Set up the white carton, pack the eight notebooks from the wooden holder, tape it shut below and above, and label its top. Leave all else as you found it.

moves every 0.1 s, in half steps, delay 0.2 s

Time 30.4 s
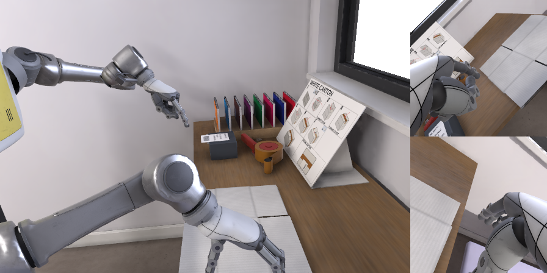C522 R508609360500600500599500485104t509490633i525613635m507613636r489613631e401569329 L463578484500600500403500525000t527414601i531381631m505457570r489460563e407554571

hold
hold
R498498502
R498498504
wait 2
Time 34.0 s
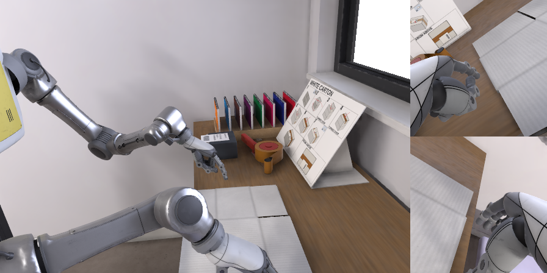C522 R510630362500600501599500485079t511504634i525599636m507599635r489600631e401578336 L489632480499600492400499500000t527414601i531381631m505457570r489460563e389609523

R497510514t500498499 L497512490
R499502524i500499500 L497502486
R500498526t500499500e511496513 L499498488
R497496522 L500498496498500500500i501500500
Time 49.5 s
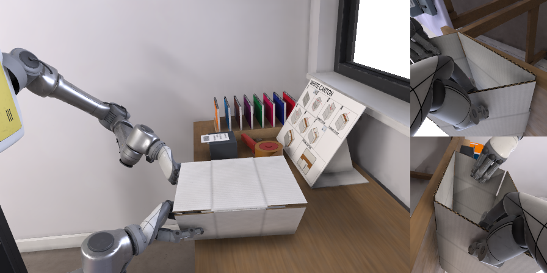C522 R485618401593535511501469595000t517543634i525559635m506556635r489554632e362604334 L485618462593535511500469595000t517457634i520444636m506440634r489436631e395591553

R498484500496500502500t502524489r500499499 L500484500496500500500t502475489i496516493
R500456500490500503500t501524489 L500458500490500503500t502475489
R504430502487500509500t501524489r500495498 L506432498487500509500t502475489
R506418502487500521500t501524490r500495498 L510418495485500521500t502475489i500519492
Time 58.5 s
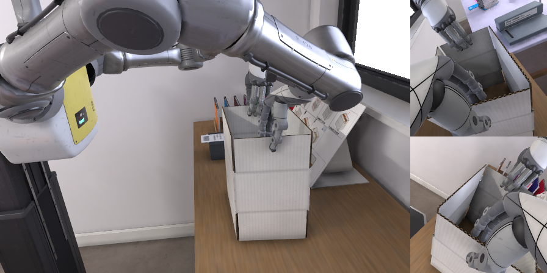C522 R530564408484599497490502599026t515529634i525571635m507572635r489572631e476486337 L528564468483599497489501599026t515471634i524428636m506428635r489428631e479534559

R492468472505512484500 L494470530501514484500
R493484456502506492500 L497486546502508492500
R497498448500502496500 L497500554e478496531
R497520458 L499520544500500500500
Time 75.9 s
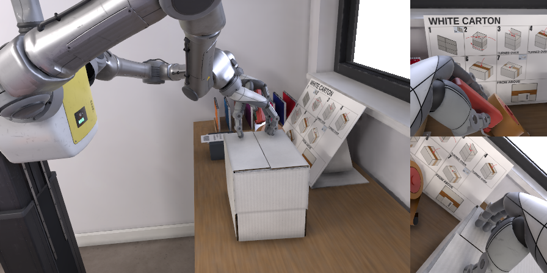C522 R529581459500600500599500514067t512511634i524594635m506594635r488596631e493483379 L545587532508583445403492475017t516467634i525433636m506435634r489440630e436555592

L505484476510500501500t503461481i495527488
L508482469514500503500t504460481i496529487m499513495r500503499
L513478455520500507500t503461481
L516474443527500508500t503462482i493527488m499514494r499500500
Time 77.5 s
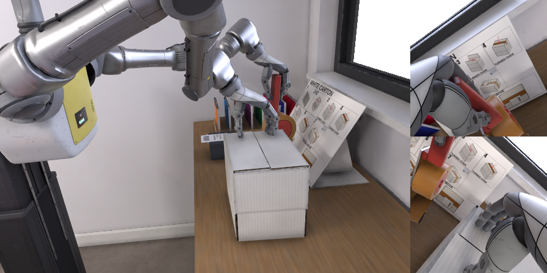C522 R529581459500600500599500514067t512511634i524594635m506594635r488596631e493483379 L552563501500600493400501506015t516466634i518434635m505435634r489444630e470537571

L485436489495560484500t500465484
L487436489493560482500t499465484i502526489
L487436489493560482500t499465485i499524490
L487436489493560484500t499466485
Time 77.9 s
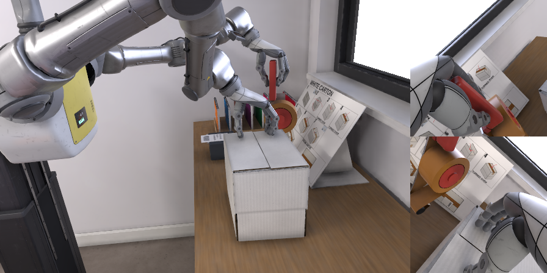C522 R529581459500600500599500514067t512511634i524594635m506594635r488596631e493483379 L550551498507599488413512547016t516466634i521434636m506434635r489444630e466533576

L487436489493560484500t498466485i502526489m500512494
L487436489493560484500t498467486i499524490
L489440487493560484500t498468486i498522490
L491444483493558484500t497468487i498522491
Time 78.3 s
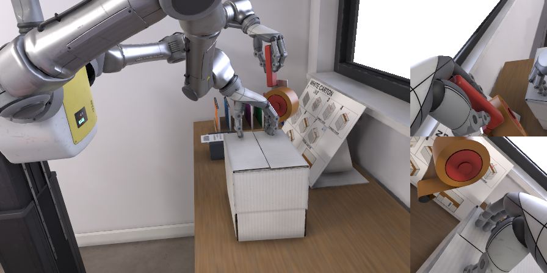C522 R529581459500600500599500514067t512511634i524594635m506594635r488596631e493483379 L548540496511598481438522575016t516466634i524434636m506434635r489444630e466529577

L493462484493540488500t497469487
L496480492496518494500t497468487
Lt497468487i497521491
Lt497469487
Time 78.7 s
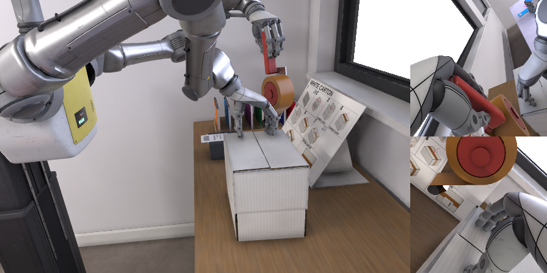C522 R529581459500600500599500514067t512511634i524594635m506594635r488596631e493483379 L547531493513596474469529591016t516466634i525434636m506433635r489444630e469528573

L498496496498502500500t497469487
L497484488498518496500t497468487
L497468478495540488500t497467486i498523491m500514494
L496458462495544488500t497467485i498523490
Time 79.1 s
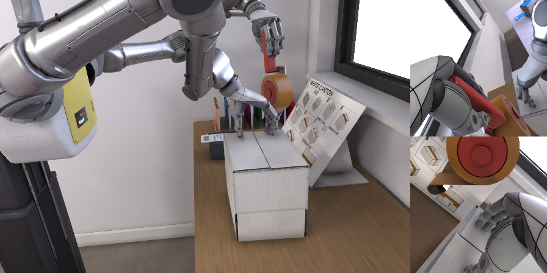C522 R529581459500600500599500514067t512511634i524594635m506594635r488596631e493483379 L546531493512596473472529591016t516466634i524434636m506434635r489444630e470528571

L497458448497532490500t497467486
L500464430500518494500t496468486i498522491m499514493
L505470416500506496500t496468487i497521491e537478446
L508480403t496469487i496520492e535480444
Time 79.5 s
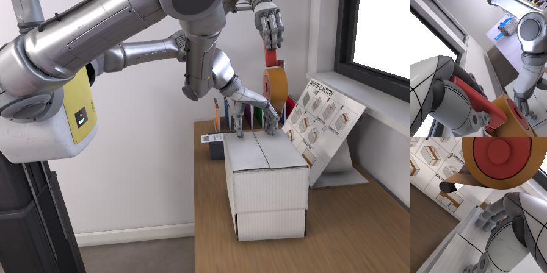C522 R529581459500600500599500514067t512511634i524594635m506594635r488596631e493483379 L546523485512594468499532595016t516466634i525434636m508433636r489444630e478525561

Re506512502 L510488399498498496500t496469488i496518493e532488440
L510492397t496470488i498520492r500499500e534492436
Re504512500 L508494397498500496500t496470488m498514493e532492432
L502494396t496470488i496519492
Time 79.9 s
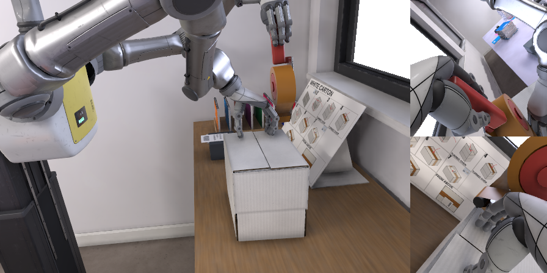C522 R529581459500600500599500514068t512511634i524594635m506595635r488596631e493483379 L549520465513594468500532595016t516466634i526434636m508433636r489444630e485521549

L496494396t496470488i496517493r500502500
L490494398498498500500t496470488
L486496399498498502500t496470488i496518493r500501500
L478498399498498504500t496470488r500497501
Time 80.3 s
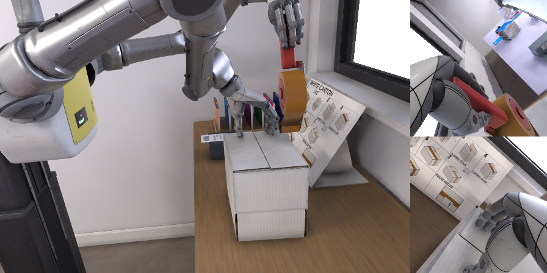C522 R529581459500600500599500514068t512511634i524594635m506595635r488596631e493483379 L549519443513594468501532595016t516466634i527435636m507433636r489444630e490519535

L472498400498500504500t497470488i496519492e512492437
L470498400498500504500t497470488i497520492e510490435
L470498402t497469487m499515492r500501499e508488435
L470502408496498504500t497469487
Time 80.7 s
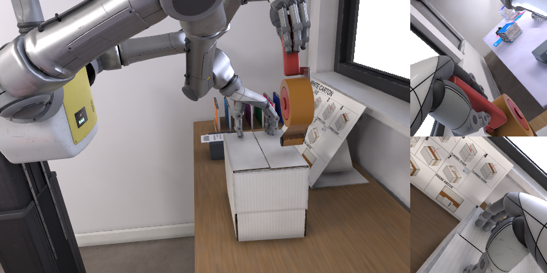C522 R529581459500600500599500514068t512511634i524594635m506595635r488596631e493483379 L544520422510594468500532595016t516466634i525434636m507433636r489442631e493516521

L471506418496498504500t497469487r500502499
L472520430496500504500t497468487i497521491r500502499
L470534442496500504500t497468487
L470558468496500506500t497468487
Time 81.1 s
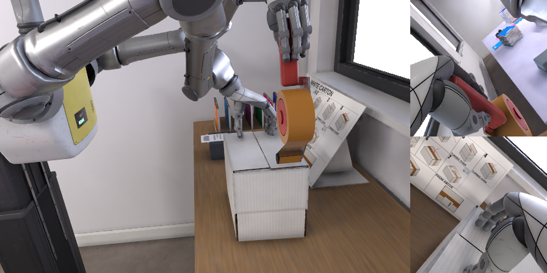C522 R529581459500600500599500514068t512511634i525595635m507595635r488596631e493483379 L538521403507595468498532595016t516466634i525434636m507434635r489443630e494516509

L470576494495500508500t497468487
L478560507t497468487
L490524507t497468486
L496500502498500500500t497468487
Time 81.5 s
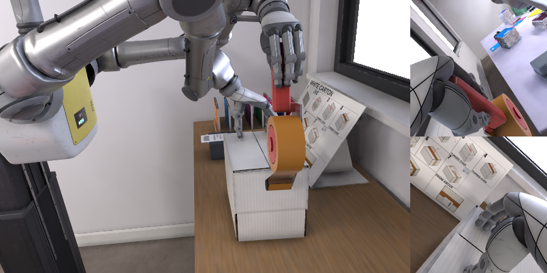C522 R529581459500600500599500514069t512510634i525595635m507595635r488596631e493483379 L532535397502594466497534594016t516466634i525435636m507434635r489445629e494527511

Lt497468487
Lt497467486
Lt497467486
Lt497467487m499515492
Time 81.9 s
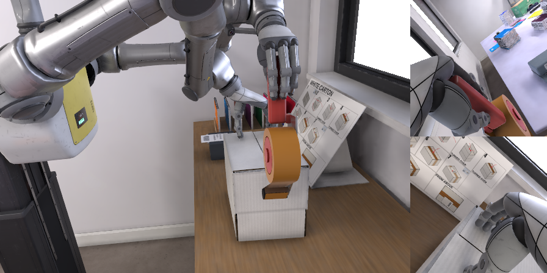C522 R529581459500600500599500514069t512510634i525595635m507595635r488596631e493483379 L532536397502594466497534594016t516466634i525435636m506434635r489445629e494527511

L498494504t497468487
L498494506t496468487
Lt496468487
Lt496468487
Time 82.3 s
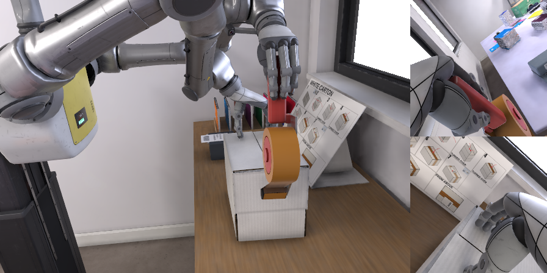C522 R529581459500600500599500514069t512510634i525595635m507595635r488596631e493483379 L532536398502594466496534594016t516466634i525435636m506434635r489445629e494527511

Lt496468487
L498500504500500500500t496468487
L499510516504502502500t496468487
L500518526508504502500t496468487
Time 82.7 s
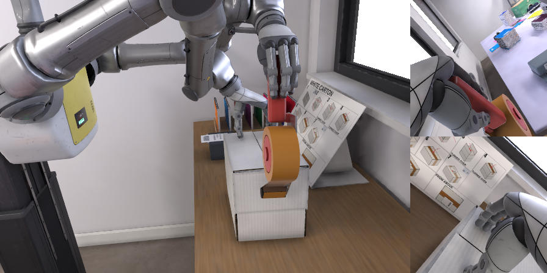C522 R529581459500600500599500514069t512510634i525595635m507595635r488596631e493483379 L532536398502594466497534594016t516466634i525435636m506434635r489445629e494527511

L502518528514502501500t496468487m500515492
L499510524520500501500t496468487
L497502520526500502500t496468487
L497496518528500502500t496467486e501446480
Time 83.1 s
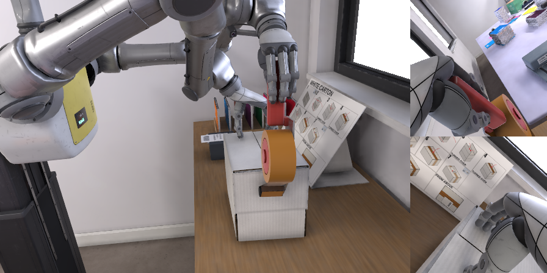C522 R529581459500600500599500514069t512510634i524595635m507595635r488596631e493483379 L533540403500596474498526596016t516466634i525435636m507434635r489445629e494525513

L497496516530498500500t496466486e500446474
L499496516528498500500t497464485m499513494
Lt497464485
Lt496466486i497522491
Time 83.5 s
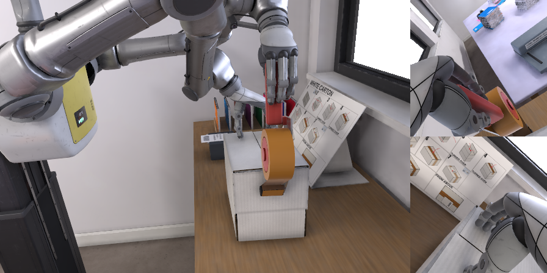C522 R529581459500600500599500514069t512510634i525595635m507595635r488596631e493483380 L532541407499600495497505600016t516466634i525434636m507434634r489445629e494516509

Lt496467486i496523490m498516492
Lt496467486
L496492506t496468486
L496478506t497465485i498526489m499516493r500501500
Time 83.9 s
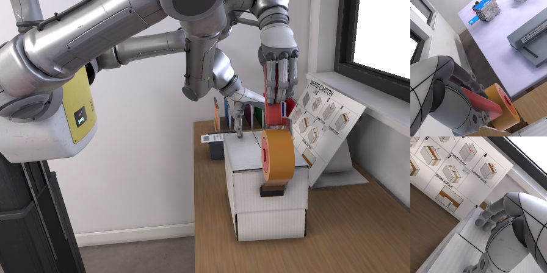C522 R529581459500600500599500514069t512510634i525595635m507595635r488596631e493483379 L532541408499600495497505600016t516466634i524433636m507433634r489445629e494516509

L495464510502500500500t497464483i499528488m500517492
L495460520498500498500t497463483i501529487
L496464528494502498500t497462482i503530486r500498501
L498470540490500501500t496463483i499527488
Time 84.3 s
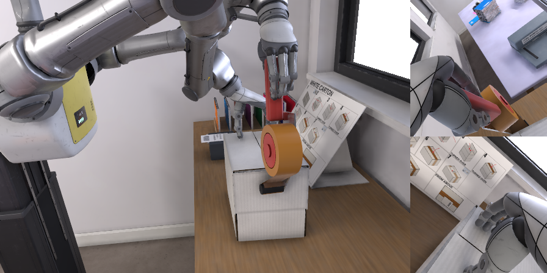C522 R529581459500600500599500514069t512510634i525595635m507595635r488596631e493483380 L532536409499600494497506600016t516466634i520433636m506434634r489445629e494514510

L499478546486498501500t496464483i497525489
L499486554482498501500t496464484i498526489
L497492556480498501500t496464484
L496496558478498499500t496465484i496524490
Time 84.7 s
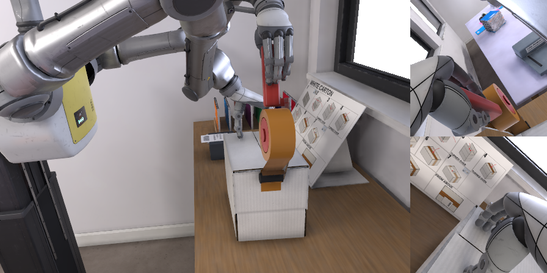C522 R529581459500600500599500514069t512510634i525595635m507595635r488596631e493483379 L532531415500598482497518598016t516466634i524433636m508433634r489444630e493519522

L493500557478496499500t496466485i495523491m497517493e482548569
L493504557478494501500t496466485e478546569
L493508555478496501500t496466485i498524490m498516493
L495510552478498499500t495466485
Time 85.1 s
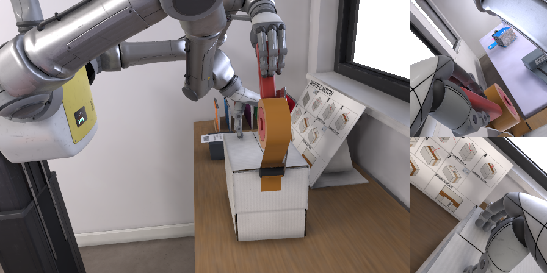C522 R529581459500600500599500514069t512509634i525595635m507595635r488596631e493483379 L531531426501593464495536593016t516466634i524434636m507434634r489444630e489530537

L495510552480500499500t495467486i497522491
L495508552486500501500t495467486i497521491
L497508550490500501500t495467486
L497508548492500500500t495467486i498522491
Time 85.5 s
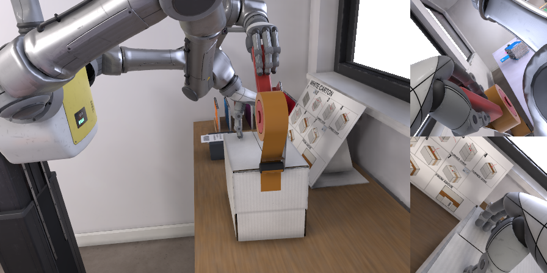C522 R529581459500600500599500514070t512509634i524595635m506595635r488596631e493483379 L531533436502586449493551586016t516467634i524434636m506434634r489444630e484541548

R488502499500500502500e498496506 L497510544496500500500t495467486
R464478496498502506500 L496506532t495467486m499515493
R437460492499506514500t500498500 L495500520t495467486
R417460487497508524500t500498500 L495498516502500502500t495466486i498523491
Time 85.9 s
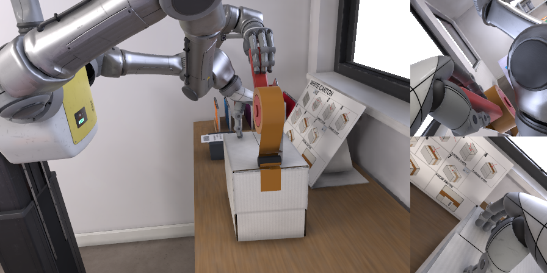C522 R527581459499600500599501514073t512508634i524596635m506597635r488596631e492480380 L531535445502582443493557582016t516467634i524434636m506434634r489444630e479546555

R409474484498510530500e476456499 L495500520t495466485i498523490
R411484481496512534500 L496502536t495466485m500515493
R424488471496510532500 L497502554500500500500t495466485
R449492447497506522500 L496504562t495466485
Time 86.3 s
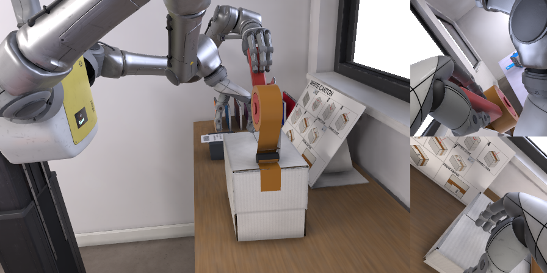C522 R510574456482598500598518508074t511506634i524596635m506596635r488596631e486470378 L530535450502582443493557582016t516467634i523434636m506434634r489444630e477547558

R471492424499502510500 L496502560500500500500t495465485
R488496405e473498414 L496502558t495465485e478500531
R502498402e468504412 L493502557500502500500t495465485e478498529
R521500417500500496500e473512424 L496502558t495465485
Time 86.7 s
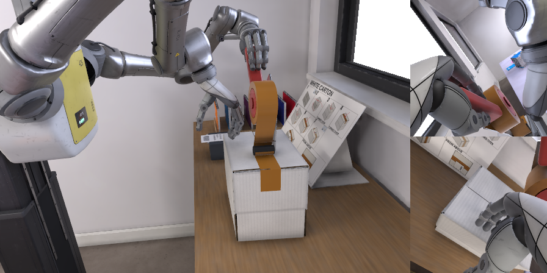C522 R500572444470595499595530503074t511506634i524596635m506596635r488596631e481469364 L530535463502581441493559581016t516467634i522434636m506435634r489444630e471549566

R542500441499500488500e485518445 L496504560500500502500t495465485
R566502470499500476500e502524474 L496506562500500502500t495465485
R582504493500500468500e518532493 L496508564500500500500t495465485
R586506503500500466500e526538502 L496508562498500500500t495465485
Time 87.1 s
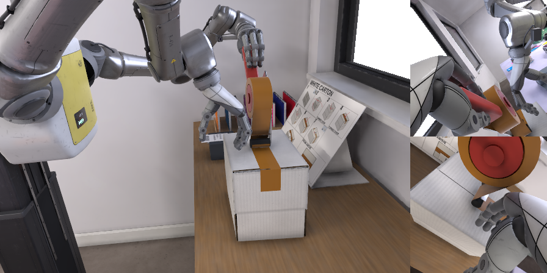C522 R507573428475597500597525504074t511506634i524596635m506596635r488596631e477472352 L529536476502580440493560579016t516467634i522434636m506435634r489444630e465550572

R580512503502500470500e528542504 L496506562t495465485
R560522502503500480500 L496506560500502502500t495465485
R538530502501500488500 L494506559500502502500t495465485
R522538501 L494506559500500500500t495465485
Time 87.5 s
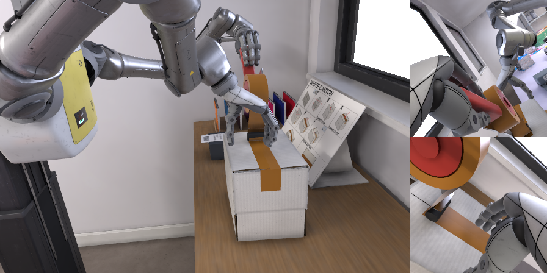C522 R525575428496600500600504504074t511506634i524596635m506596635r488596631e482479352 L529537489503578437493563577016t516467634i522434636m506434634r489444630e459552577

R512536499 L495504552500500500500t494465485
R504522500 L498502530t494465485
Lt494465485
Ri501501500m501501501 L500500498t494465485
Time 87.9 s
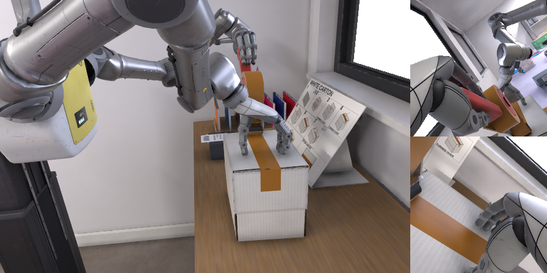C522 R530581429500600500600500504074t511505634i524596635m506595635r488596631e485484353 L528538501502576435494565575016t516467634i522434636m506435634r489444630e455554580

Lt494465485
Rm501502501 L500500504502500500500t494465485
L497502520496500500500t494465485
Rt500501500 L496504534490500501500t494465485
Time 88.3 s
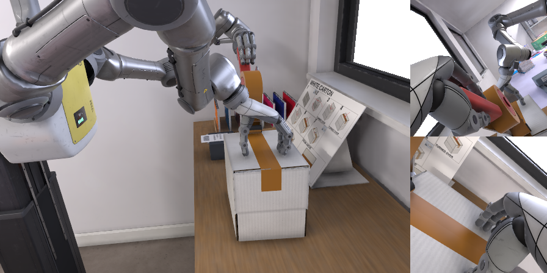C522 R530581429501600500600499503074t511505634i525596635m506595635r488596631e485484353 L528538501502576435494565575016t516467634i522434636m506434634r489444630e455554580

Rm501503501 L496504534480500499500t494465484
L500502528474500498500t494465484
L501502522470500500500t494465484i499523490
Ri501501500 L503502520468500502500t495463484i499525489m499517491
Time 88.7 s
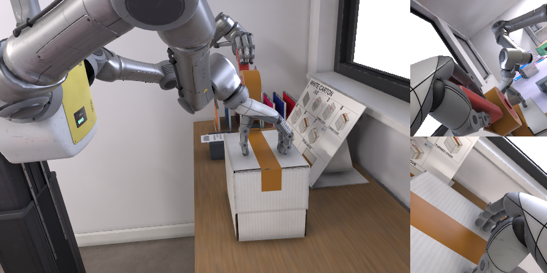C522 R530581429501600500600499503074t511505634i525596635m506595635r488596631e485484353 L528539508503568427494573568016t516466634i522434636m506434635r489444630e451560580

Rm501504501 L507504520466500502500t495462483i499525489e497542478
Rt500502500 L509512515466500504500t495461483e499542476
Ri500501500m501504502 L506522502470498506500t495461482i498524489
L501532490478494505500t495462483i497522490
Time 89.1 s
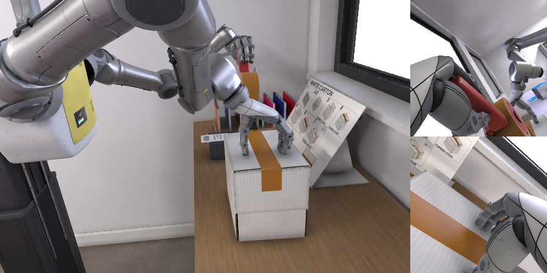C522 R530581428501600500600499503074t511505634i525596635m506595635r488596631e485484353 L529540512503550414493586550016t516467633i524435636m506434635r489444630e449569577

L501534484484494503500t495462483i496520491
Ri499499500 L499538484490496503500t495463483i495518492
L501544478496498504500t505460482i495523490m500513495
L503540478t505460481i495525489
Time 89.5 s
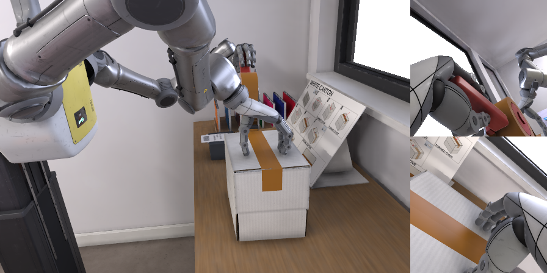C522 R530581429501600499600499503075t511506634i525597635m506598636r488596631e485485353 L529546512505538407488592537016t516466633i526435635m506433635r489444630e446577574

L501528478502500502500t505460481i498527488m500514494
Rm502500501 Lt505460480i500527488
Rt500501500 Lt505460480m500514494
Lt505460480
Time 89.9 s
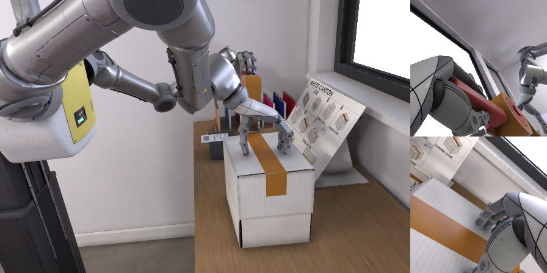C522 R530581429501600499600499503075t511506634i525596635m506598636r488596631e485485353 L530550511505537407487592536015t516465633i522433636m506433635r489444630e445579573

Rm503500500 L499504484502500500500t505460480m500512495
Rt500501500m503499500 L495506478500500498500t505460480
L488508473498498496500t505460480
L488510467498498496500t505460480
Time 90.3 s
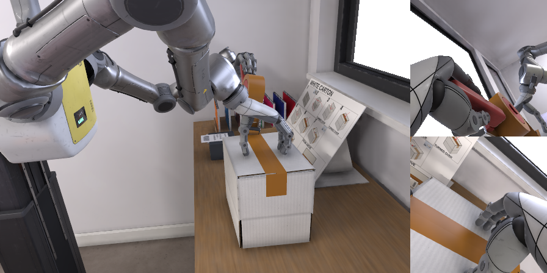C522 R530581429501600499600499503075t511505634i525596635m507598635r488596631e485485353 L530550510505537407487592536015t516465633i519433635m505434635r489444630e445580572

Rm501499501 L488502475496498494500t505459480e494512494
L487502481496498494500t505459480e494512494
Rm500499501 L487502483498498496500t505459480
L491504485500500496500t505459480
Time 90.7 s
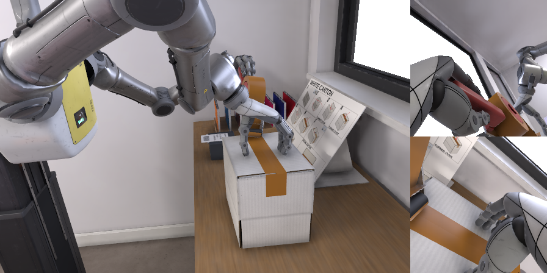C522 R530581428501600500600499503075t511505634i525596635m508597635r488596631e485485353 L527552504508533406490594532015t516465633i519433635m505434635r489444630e442584570

Ri501500500 L495500482504500498500t505460480i502526489
Rt500502501m500498502 L497492478510500499500t504460480
L499482476514498501500t504461481i499525490
Rt500503501m500498502 L498478474518498501500t504461482i494520492
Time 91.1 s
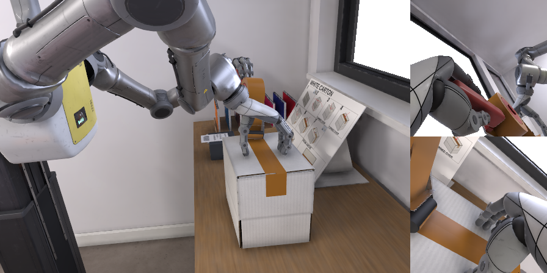C522 R531581428501600500600499504075t511505634i525596635m507597635r488596631e485485353 L526552501509534406491594533015t516466633i526435635m506433635r489444630e442585570

L500478472518498501500t504463483m500512495
Rm499498501 L500478472518498501500t504464483i501522491m501510496
L498478472518498501500t504464484i499521492
Ri499500500 L498480472518498501500t504464484i498519492
